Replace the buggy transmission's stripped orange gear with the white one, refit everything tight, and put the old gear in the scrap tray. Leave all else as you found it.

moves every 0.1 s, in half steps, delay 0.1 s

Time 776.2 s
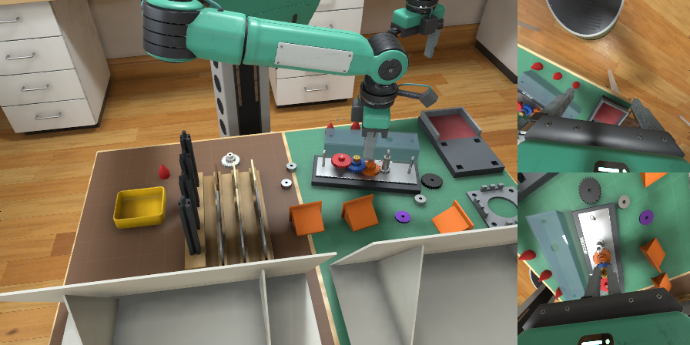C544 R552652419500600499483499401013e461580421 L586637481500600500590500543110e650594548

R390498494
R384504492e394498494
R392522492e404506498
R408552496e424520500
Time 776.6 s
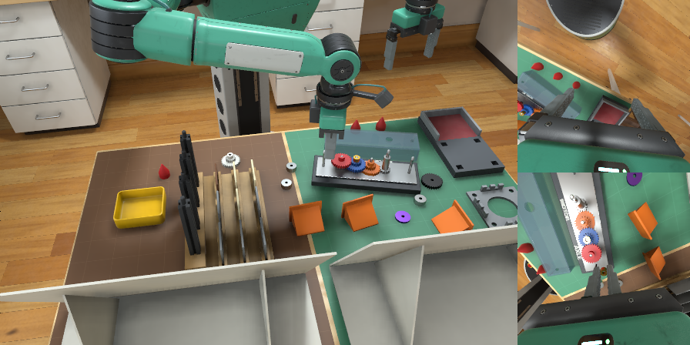C544 R530652417501600499483499402013e440578419 L586636481500600500590500543110e650594548

R434574498
R464572498500498500500
R486558500
R496540502
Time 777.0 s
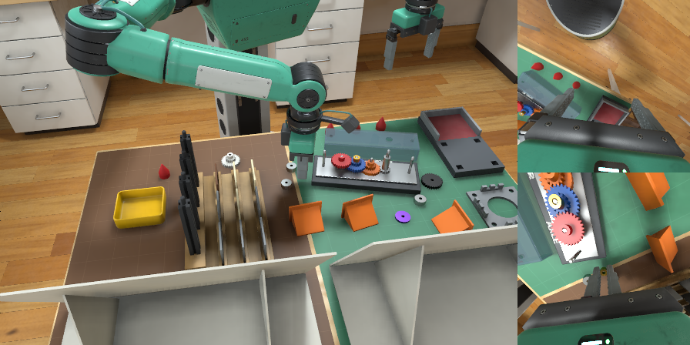C544 R518666416500600500484500401013e428584419 L586637481500600500590500543110e650594548

R498524502
R500510502500500500500
R498504502
hold
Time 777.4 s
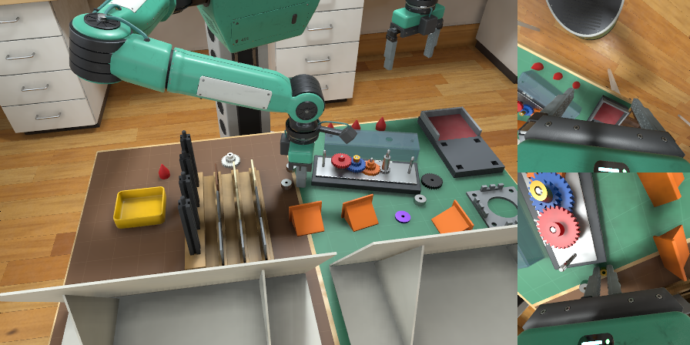C544 R518671416500600500484500401013e429587419 L586636481500600500590500543110e650594548

hold
R500500502500500500515
hold
hold
R498498500
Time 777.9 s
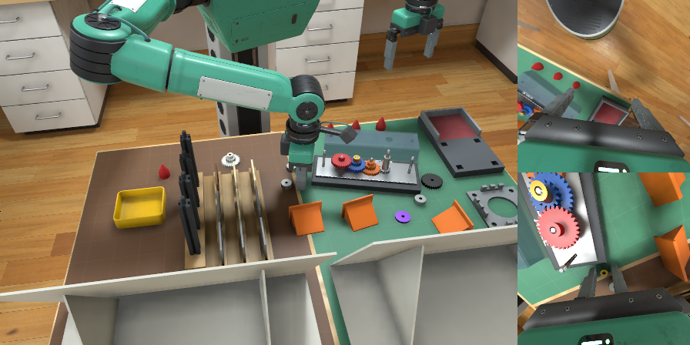C544 R518671417500600500484500401028e429587419 L586637481500600500590500543110e650594548

R498492500
R498482502
R500466502
R504452502
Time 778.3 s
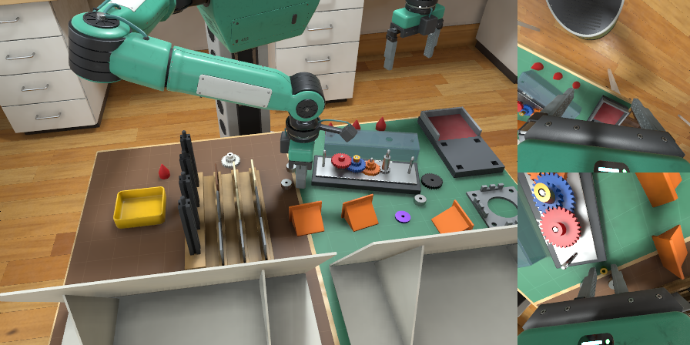C544 R518669417500600500484500401028e429587419 L586637481500600500590500543110e650594548

R510436502
R518424504e514460504
R538430506
R566454510
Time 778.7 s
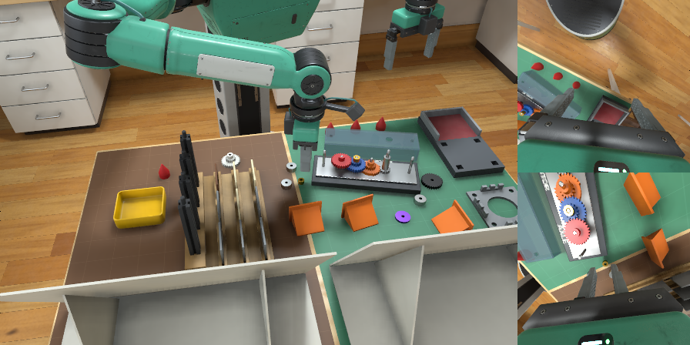C544 R521655417500600500484500401028e429581419 L586636481500600500590500543110e650594548

R586480514500502500500
R594494514
R584504512
R568512512
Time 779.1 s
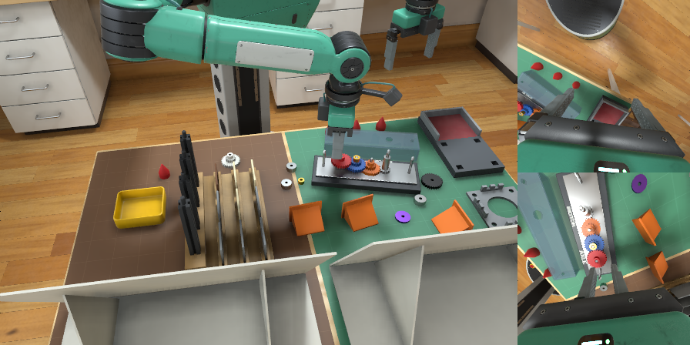C544 R539652419500600500483500401028e445578419 L586637481500600500590500543110e650594548

R546516508
R524518504
R508514502
hold
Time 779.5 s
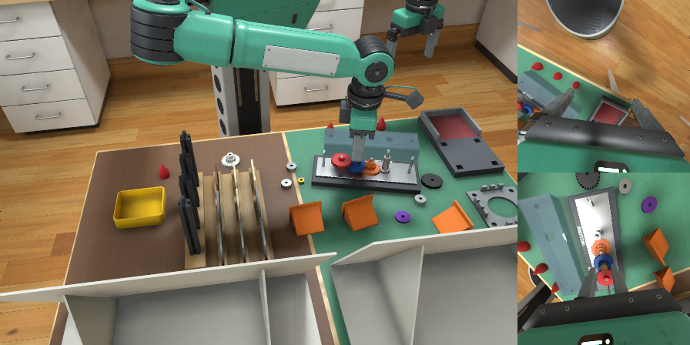C544 R548655421500600500483500401028e456581420 L586637481500600500590500543110e650594548

hold
hold
R498506500
R498512500
R498514500
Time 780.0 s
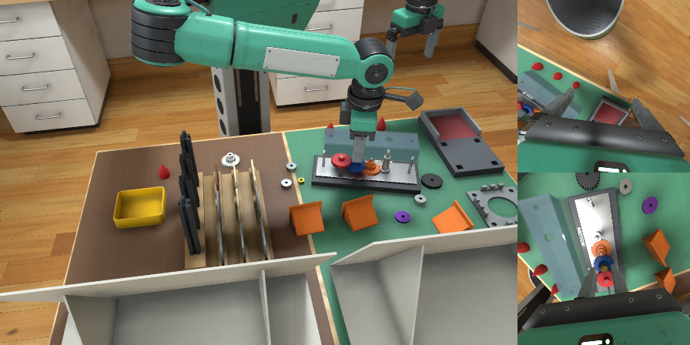C544 R548656421500600500483500401028e456582420 L586637481500600500590500543110e650594548

R498510502
R498506502
hold
R498500500
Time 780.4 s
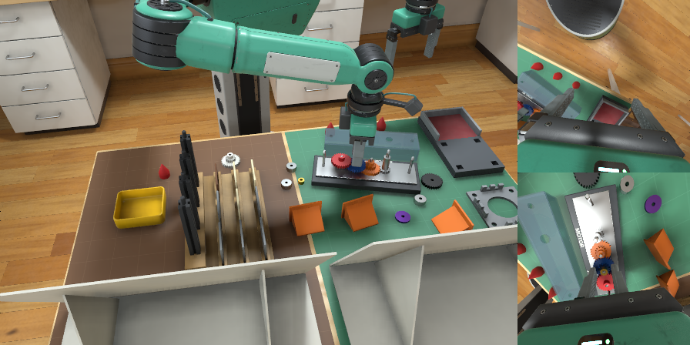C544 R548659421500600500483500401028e456583420 L586637481500600500590500543110e650594548

R498498500500500500472
hold
R498498502
hold
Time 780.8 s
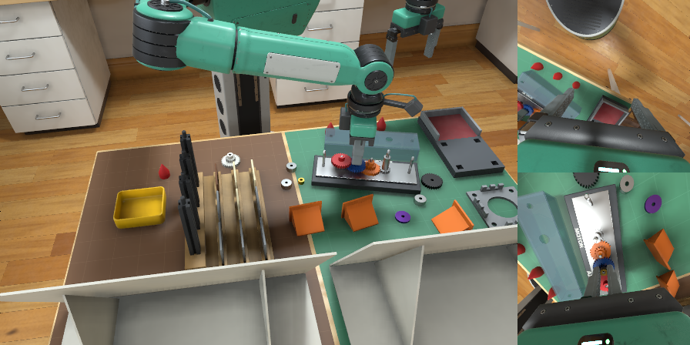C544 R548659421500600500483500401013e456583420 L586637481500600500590500543110e650594548

R498492502
R498478500e500488502
R490466506e494480502
R478462514e484474502
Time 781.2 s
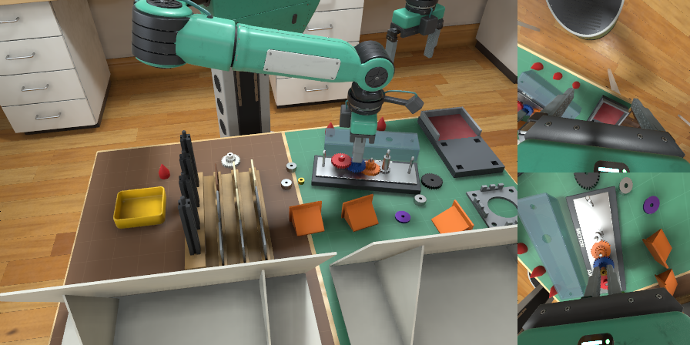C544 R548656421500600500483500401013e456582420 L586637481500600500590500543110e650594548

R458468526e460480498
R434482540e444486496
R422500548
R420516550
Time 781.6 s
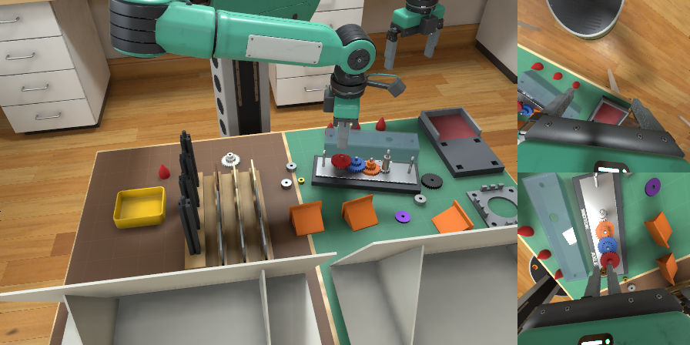C544 R538651427501600499483499401013e448577420 L586636481500600500590500543110e650594548

R428534546
R442554538
R456564530
R470560520
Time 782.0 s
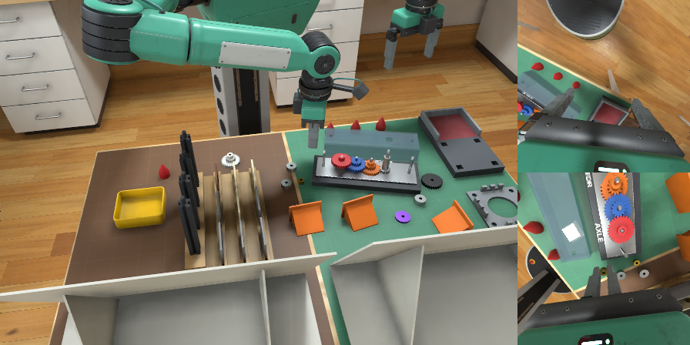C544 R524660435500600500483500401013e437579419 L586636481500600500590500543110e650594548

R482548512
R492536506e506516498
R498522502
R500510500
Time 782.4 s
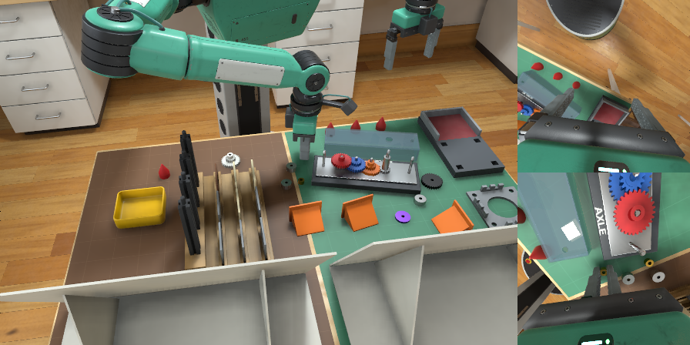C544 R521670437500600500483500401013e435584418 L586636481500600500590500543110e650594548

R500504500
hold
R498500502
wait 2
R498500502500500500515
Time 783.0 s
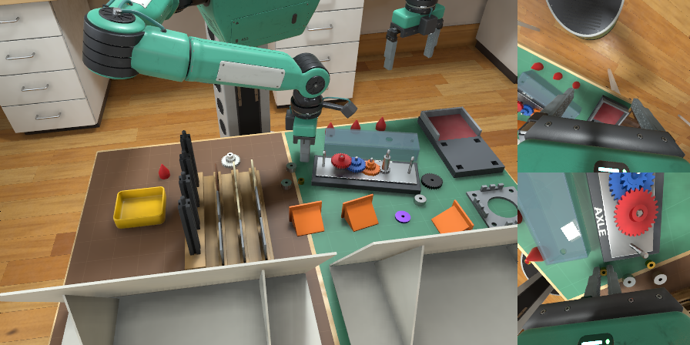C544 R522671437500600500483500401013e435585418 L586637481500600500590500543110e650594548

hold
hold
hold
R498492500
R498482500
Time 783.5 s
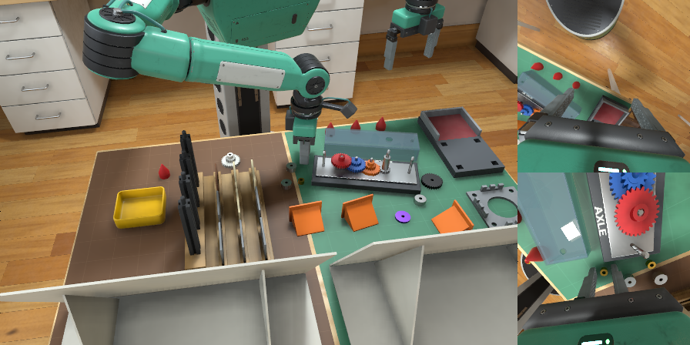C544 R521671437500600500483500401028e436585418 L586637481500600500590500543110e650594548

R502466498
R506450496
R514434490
R524420480
